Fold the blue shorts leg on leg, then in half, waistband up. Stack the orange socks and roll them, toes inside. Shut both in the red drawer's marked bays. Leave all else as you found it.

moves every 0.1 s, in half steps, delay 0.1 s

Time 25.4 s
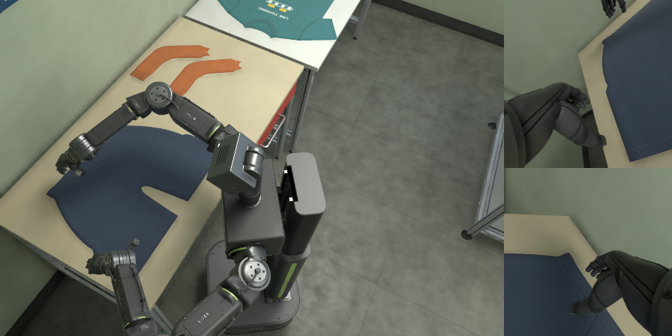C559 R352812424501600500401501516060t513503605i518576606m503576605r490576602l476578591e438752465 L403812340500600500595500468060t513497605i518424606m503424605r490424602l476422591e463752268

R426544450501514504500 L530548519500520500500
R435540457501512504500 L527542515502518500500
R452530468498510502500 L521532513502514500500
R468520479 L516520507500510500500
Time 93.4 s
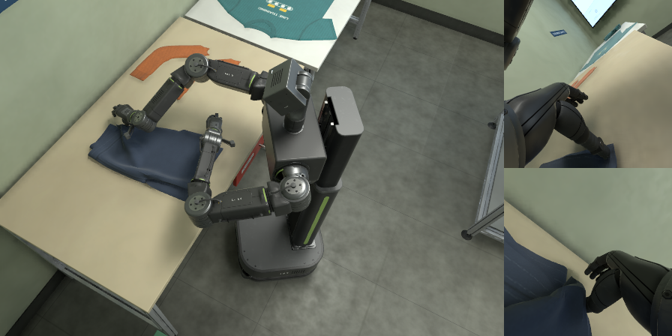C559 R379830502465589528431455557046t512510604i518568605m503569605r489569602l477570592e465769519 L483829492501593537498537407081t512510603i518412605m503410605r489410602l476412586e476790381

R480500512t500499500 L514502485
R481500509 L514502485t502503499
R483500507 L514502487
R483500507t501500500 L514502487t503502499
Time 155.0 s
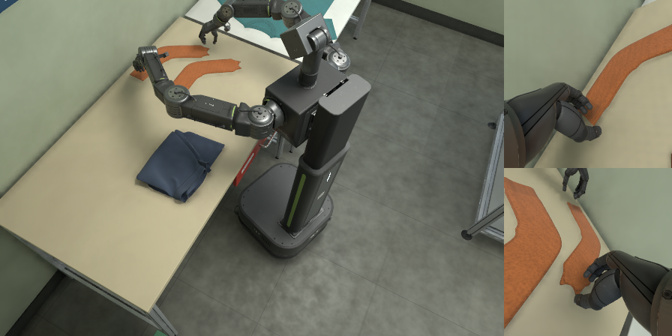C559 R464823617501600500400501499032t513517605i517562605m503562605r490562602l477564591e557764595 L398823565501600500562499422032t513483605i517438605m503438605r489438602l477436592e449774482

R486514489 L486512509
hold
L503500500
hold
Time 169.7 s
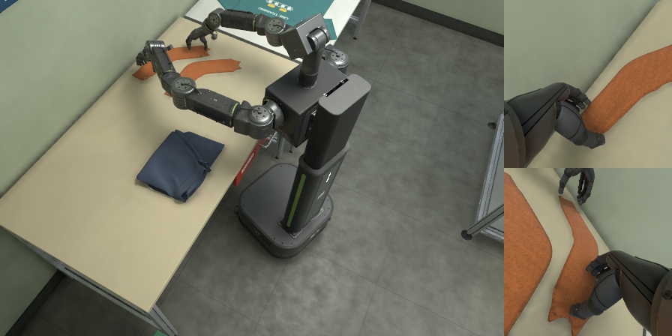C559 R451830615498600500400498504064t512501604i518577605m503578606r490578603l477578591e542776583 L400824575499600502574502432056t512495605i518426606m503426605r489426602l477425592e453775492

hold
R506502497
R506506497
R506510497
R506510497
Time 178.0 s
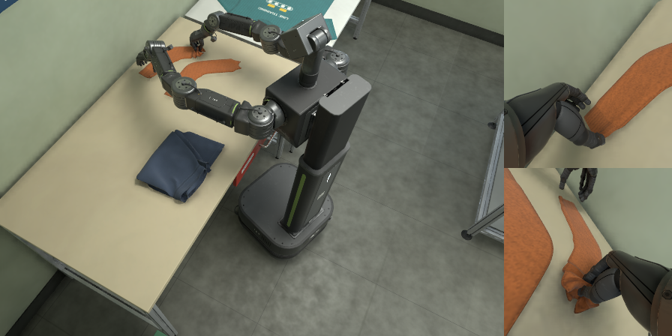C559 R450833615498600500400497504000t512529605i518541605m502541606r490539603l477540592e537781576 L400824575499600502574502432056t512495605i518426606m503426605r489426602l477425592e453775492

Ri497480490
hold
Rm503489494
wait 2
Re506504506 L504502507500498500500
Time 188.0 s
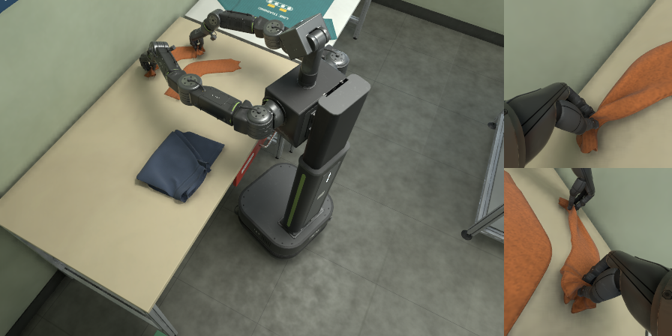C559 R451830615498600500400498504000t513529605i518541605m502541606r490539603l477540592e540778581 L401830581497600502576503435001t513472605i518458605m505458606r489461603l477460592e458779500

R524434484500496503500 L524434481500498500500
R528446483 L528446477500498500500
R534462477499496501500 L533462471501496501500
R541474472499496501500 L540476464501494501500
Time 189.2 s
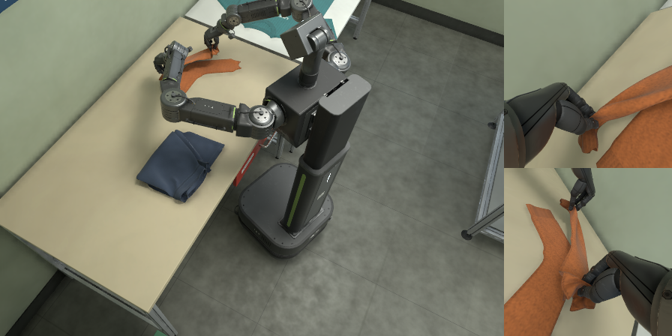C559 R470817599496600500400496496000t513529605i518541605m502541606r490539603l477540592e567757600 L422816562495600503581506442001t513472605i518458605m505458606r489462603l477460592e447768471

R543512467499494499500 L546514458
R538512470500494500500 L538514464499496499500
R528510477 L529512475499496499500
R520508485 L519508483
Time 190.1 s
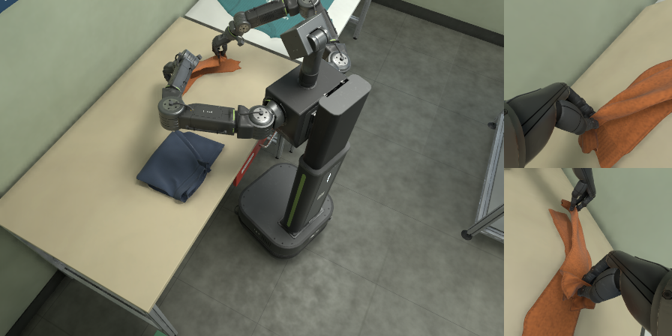C559 R479820592496600500400497492000t513529605i518541605m502541606r490539603l477540592e575754602 L431820554495600503583505445001t513472605i518458605m505458606r489462603l477460592e446770463

hold
R500500500 L500498500
hold
R500500500 L500500500
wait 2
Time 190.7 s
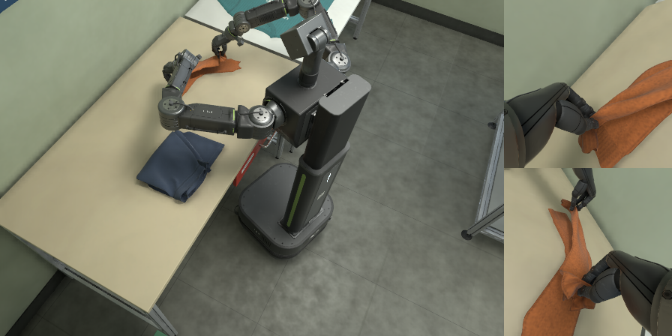C559 R479820593497600500400497492000t513529605i518541605m502541606r490539603l477540592e574754602 L431820554496600503583505445001t513472605i518458605m505458606r489462603l477460592e446770463

R501498499
hold
R501500499
R504504499 L503504497500498500500
R506510497500498500500 L504510496500498497500
R508516497 L506518494500496497500
R508522497499498501500 L507522496500496497500
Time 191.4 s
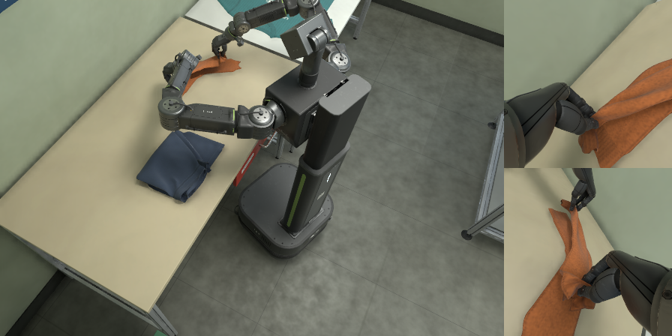C559 R479821592497600500400497492000t513529605i518541605m502541606r490539603l477540592e574755602 L431821553496600503584505445001t513472605i518458605m505458606r489462603l477460592e446770463

R511526497499498501500 L508526494499496499500
R511528497500498500500e496512501 L508526494499496499500
R510526496e494508500 L507526493499496499500e500506506
R508526497500496497500e492512500 L506526494e500506506
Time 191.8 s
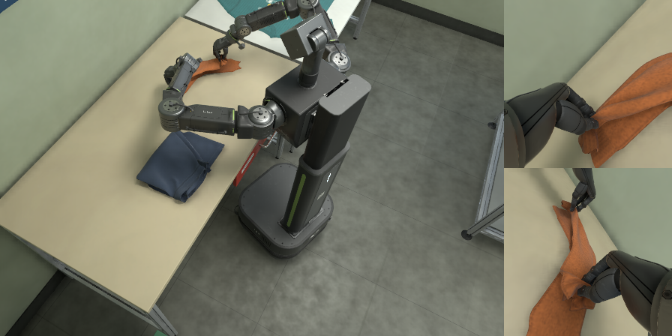C559 R480825592496600499401496491000t513529605i518541605m502541606r490539603l477540592e575757603 L432825553497600502585503447001t513472605i518458605m505458606r489462603l477460592e446772464

R507526496 L506528494499498499500e500506506
R507526498 L507526496499498499500
R506520497 L506518497
R504512499501498499500 L504510499499498499500
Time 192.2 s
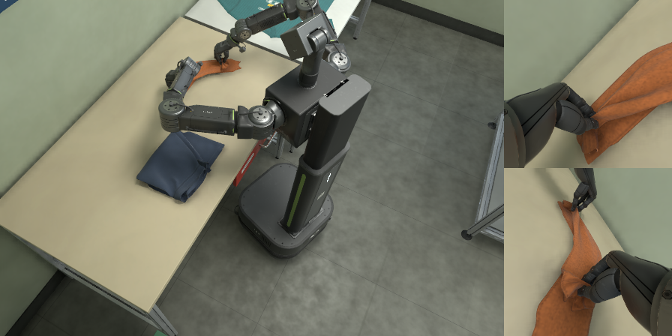C559 R481830592497600499401497489000t513529605i518541605m502541606r490539603l477540592e574759603 L433830552498600501586502449001t513472605i518458605m505458606r489462603l477460592e446773464

hold
R503502497
R503500497500500500500 L501500499
hold
hold
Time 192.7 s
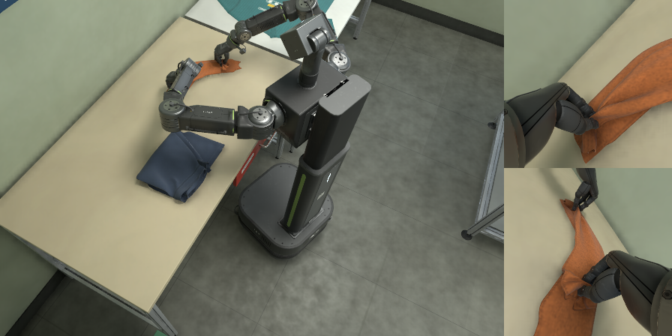C559 R481832592498600500401498488000t513529605i518541605m502541606r490539603l477540592e574760603 L433832552499600501586501450001t513472605i518458605m505458606r489462603l477460592e446774464

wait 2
R506498500t504533484i497484492m502491495r499502500l499502501 Lt504466484i498517492m499509495r500498500l499498500
R508500500t501512496i499503500m500508500r498513502l496513503 Lt501486495i500498500m499493500r499487502l496486503
R508500500t500483501i501529503m500528502r498533502l498529501 Lt500514500i500477501m499474501r498469502l498472502
R508500500t499470499i501537500m501532500r500536500l502535498 Lt500527499i500469499m500471500r500469500l501467498
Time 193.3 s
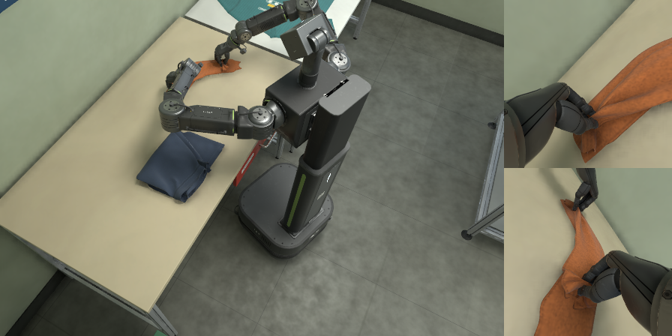C559 R482832592498600500401498488000t513530605i518542606m502543606r489542603l475543593e574760603 L433832552499600501586501450002t512471605i518456606m501457606r489458603l476457593e446774464

R508498500t500467499i499531498m502528498r501522498l504525496 Lt500532499i499471498m502475498r501476498
R510498501t500481499r502508498l503513496 Lt500518499i500484498m501487498l502489497
R511498500t500494499i499504499m501507499r501505498l501505498 Lt500505499l501494498
Rr501505499
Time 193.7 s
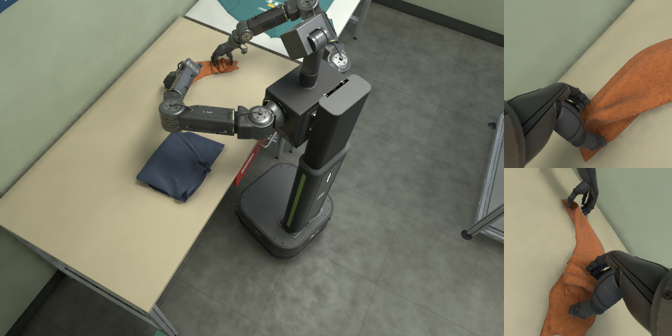C559 R483832592498600500401498488066t513500605i518579605m503577605r489574603l477578591e575760603 L433832552499600501586501450061t513498604i518424605m503425605r489425603l477427592e446774464

R510500498 Lt500499500i500501500
R510500498l500501500
R510498498
R508498500
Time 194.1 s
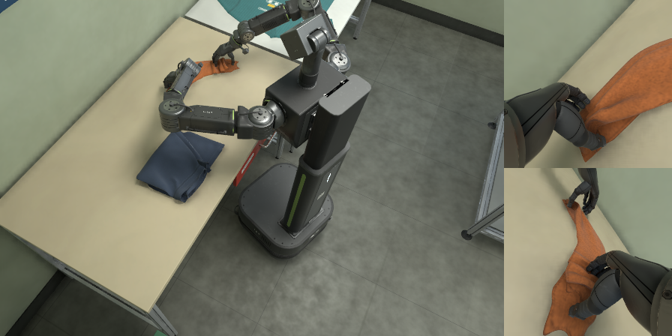C559 R485832592498600500401498488066t513500604i518578606m503579605r490579602l477580590e577759604 L433832552499600501586501450060t512497604i518425605m503425605r489425603l478425592e446774464

R508498500
R508500500
R510500498
R510500498
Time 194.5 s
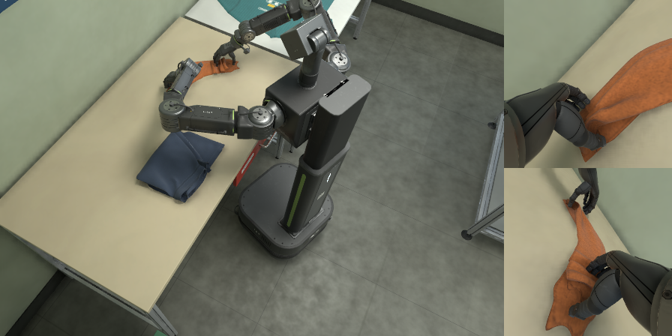C559 R486832592498600500401498488066t513500604i518578606m503579605r490579602l477580590e578759604 L433832552499600501586501450060t512497604i518425605m503425605r489425603l478425592e446774464

R510498498
R510498501
R510498501
R510498501
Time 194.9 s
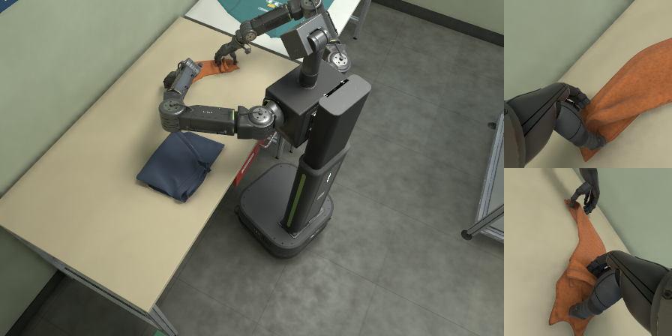C559 R487832592498600500401498488066t513500604i518578606m503579605r490579602l477580590e579759604 L433832552499600501586501450060t512497604i518425605m503425605r489425603l478425592e446774464

R510500498
R510500498
R510500498
R508498500
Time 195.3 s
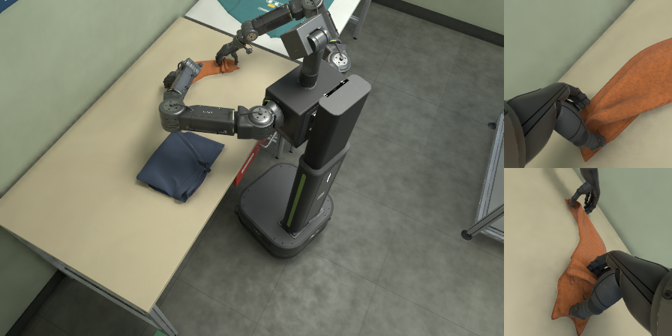C559 R489832592498600500401498488066t513500604i518578606m503579605r490579602l477580590e580759604 L433832552499600501586501450060t512497604i518425605m503425605r489425603l478425592e446774464

hold
hold
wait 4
R501496499t500504500i500499500m500497500r500497500l500498501 L503496500t500496500i500505500m500503500r500502499l499502500
R500494497t500509500i500493500m500492500r500491500l500492502 L503492500t500491500i500510500m500508500r500507499l499508500
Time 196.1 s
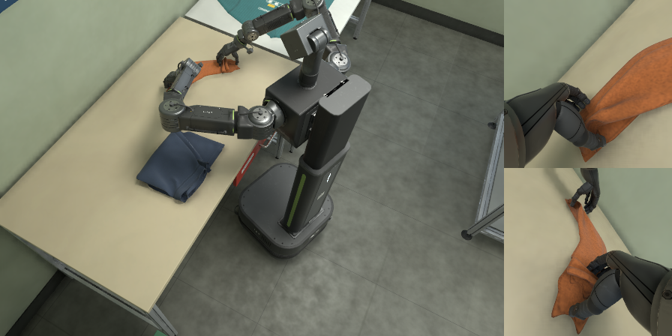C559 R489832593498600500401498488066t513500604i518578606m503579605r490579602l477580590e581759605 L433832552499600501586501450060t512497604i518425605m503425605r489425603l478425592e446774464

R500490497500500497500t500513500i500490500m500488500r500488500l500489502 L501490499t500487500i500513500m500512500r500512500l499511500
R499490499t500513500i500490500m500488500r500488500l500489501 L501490499t500488500i500513500m500512500r500512500l500508499
R499492499t500511500i500490500m500488500r500488500l500489500e487490496 L501492499500500497500t500489500i500512500m500512500r500512500l500508499
R497494497501500499500t500510500i500489500m500488500r500489500l500490500e487492496 L501494499t500490500i500504500m500505500r500505500l500504500
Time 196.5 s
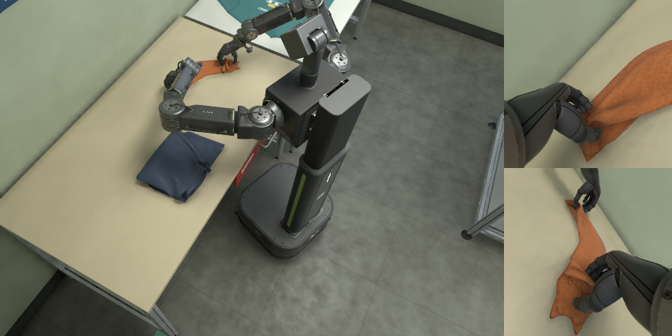C559 R489831593499600499401499488041t513514604i518568606m503566606r490566602l477567592e581758605 L433830552499600501586501450033t513484604i518440605m503438605r489437602l477436592e446773464

R497496497t500507500i500489500m500495500r500495500l500496500 Lt500497500i500504500m500505500r500505500l500505500
R497498497t500502500i500493500m500496500r500496500l500496500 L501496499t500497500m500504500r500504500l500504500
R496498499t500499500i500498500r500497500l500497500 Lt500498499i500502500m500501500r500507500l500506500
R496498499t500504499i500496499m500496499r500492500l500492500 Lt501488497i500506499m500503499r500506500l500506500
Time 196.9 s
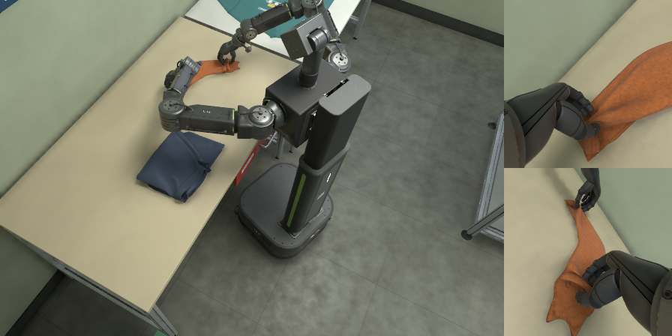C559 R488830592500600500401500488024t513521604i518557606m503558606r490558602l477560592e579757604 L433830552500600501586500450021t513478604i518445605m503444605r489444602l477442592e446773464

R496498499t500501500i500499500m500499500r500499500l500499500 Lt500499500i500501500m500501500r500502500l500501500
R497498497t500503499i500497499m500499499r500498500l500497500 Lt501493498i500503499m500503499r500503500l500503500
R494498497t500500501i500501500m500501500r500504500l500503500 L501498501t499504502i500497501m500500501r500497500l500497500
R494498497
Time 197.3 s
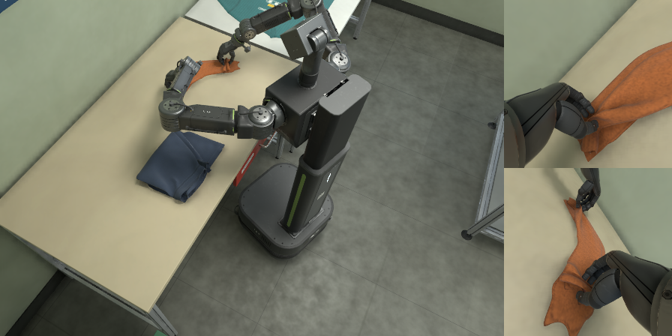C559 R487830592500600500401500488020t513523604i518554605m503556605r490554602l476555592e579757604 L433830552500600501586500450012t513472603i518448604m503446605r489449602l476447592e446773464

R494498497
R494498497 Lt500502500
R494498497 L503498500
R491498497
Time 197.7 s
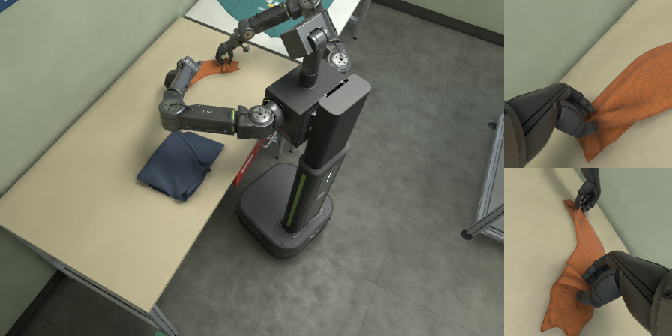C559 R486830592500600500401500488021t513522605i518556605m503556605r490557602l476558592e577757603 L433830552500600501586500450018t512476605i518445606m503445606r489445602l477444592e446773464

R491498497
R493498499
hold
R500500497 L503498500
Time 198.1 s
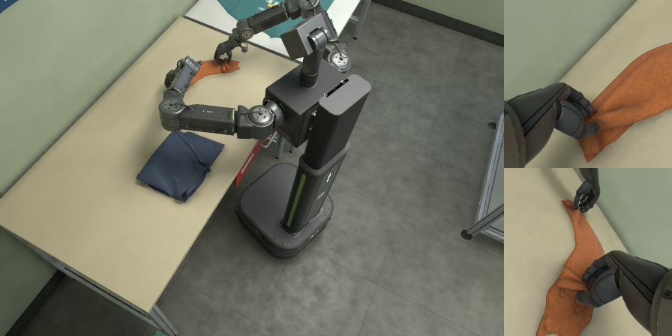C559 R484830592500600500401500488021t513522605i518556605m503556605r490557602l476558592e576758603 L433830552500600501586500450018t512476604i518445606m503445606r489445602l477443592e446773465

hold
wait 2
R501504499 L501504499
R501508499500502500500 L501510499
R501512499 L501516499499502501500
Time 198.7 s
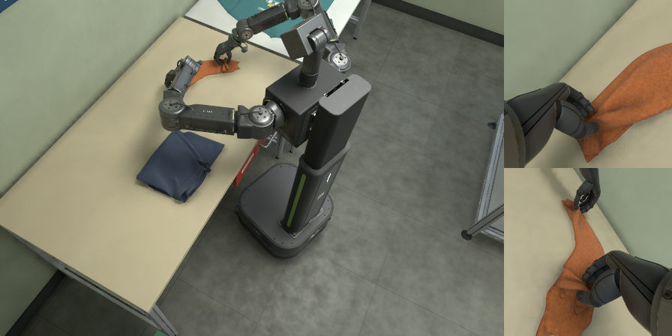C559 R484830592500600500401500488021t513522605i518556605m503556605r490557602l476558592e575758603 L433830552500600501586500450018t512476604i518445606m503445606r489445602l477443592e446773465

R501514499 L501516499
L501510499
R503504500
hold
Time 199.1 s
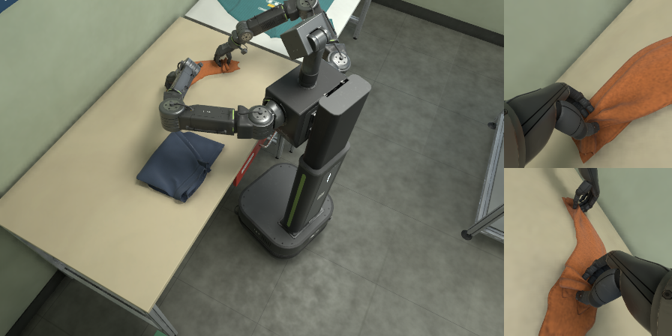C559 R484832592500600500401500489021t513522605i518556605m503556605r490557602l476558592e575759603 L433833552500600500586500449018t512476604i518445606m503445606r489445602l477443592e446774465

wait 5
R501500499 L501500499
hold
R501502499 L501502499
hold
R501502499i500501500 L503502500
